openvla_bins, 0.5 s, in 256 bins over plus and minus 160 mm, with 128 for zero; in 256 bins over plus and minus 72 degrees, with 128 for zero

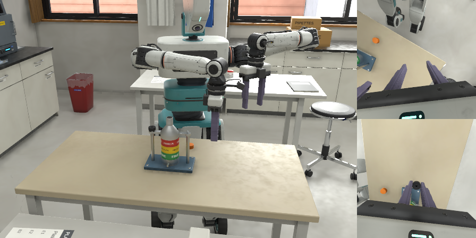R 134 63 1283, 0 93 37, -18 37 -91, 27. L 310 -64 1449, 0 93 38, 87 -19 45, 69. Base. Camera 693, 0 -93 -38

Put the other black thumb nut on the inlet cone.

91 99 132 128 73 105 26 128 128 128 128 128 128 137 128 128 128
